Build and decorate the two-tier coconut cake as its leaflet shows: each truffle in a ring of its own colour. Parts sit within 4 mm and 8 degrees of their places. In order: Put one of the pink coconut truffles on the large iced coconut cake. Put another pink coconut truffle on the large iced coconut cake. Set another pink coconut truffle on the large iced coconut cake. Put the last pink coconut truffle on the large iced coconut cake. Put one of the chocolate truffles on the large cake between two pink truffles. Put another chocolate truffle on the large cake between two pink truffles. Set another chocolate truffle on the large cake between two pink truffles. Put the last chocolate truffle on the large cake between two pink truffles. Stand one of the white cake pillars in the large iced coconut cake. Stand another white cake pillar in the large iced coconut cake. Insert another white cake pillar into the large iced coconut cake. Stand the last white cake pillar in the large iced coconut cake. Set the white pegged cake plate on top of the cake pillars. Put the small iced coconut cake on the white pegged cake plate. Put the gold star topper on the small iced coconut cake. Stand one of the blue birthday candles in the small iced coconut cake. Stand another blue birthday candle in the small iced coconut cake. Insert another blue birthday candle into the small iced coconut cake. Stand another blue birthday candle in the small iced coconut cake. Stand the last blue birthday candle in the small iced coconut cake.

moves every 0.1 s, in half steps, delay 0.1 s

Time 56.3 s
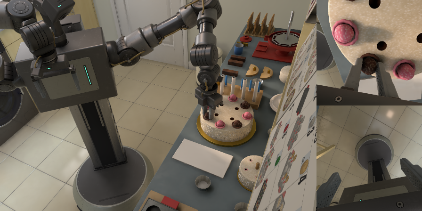C542 R400639438500600500402500479110e332561444 L531704461500600500560500420026e537608517

R512508502503500494500 L500500498500500500507
R526520502508498487500 L500498500
R548536503516496476500 L498486500
R566550504521496467500 L500470502500498500500
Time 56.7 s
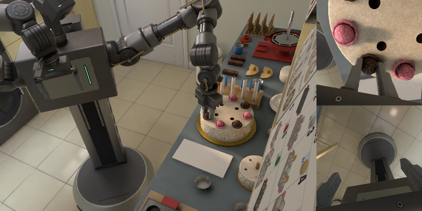C542 R403641439505600503403506478110e332563441 L532704461500600500560500420032e537608517

R582560508524496459500 L506446511500496500500
R590564510527496456500 L514430530500492500497
R591562512529494454500 L527438561500486500500e469456570
R593562514529494454500 L541456591500480500500e464464588
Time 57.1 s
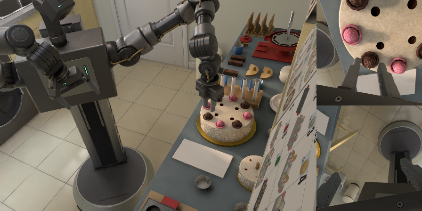C542 R418652440529594519408533479110e332575423 L533693464500600500562500422030e535604521

R591560514529494454500 L550474607502474500500e465476598
R591562512531494454500 L550480611502474500500e465490596
R590560508531494454500 L550484611502474500500e460486587
R588560507531496456500 L550486609500474498500
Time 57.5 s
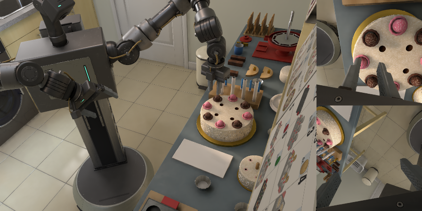C542 R435663442553576538423562484110e335596406 L542688484500600500574500433030e528599539

R588558507531496456500 L550486609500474498500
R588558509531496456500 L548488607502474498500
R588558507531494456500 L544494596502478500500
R586558507533494456500 L535502578502482500500
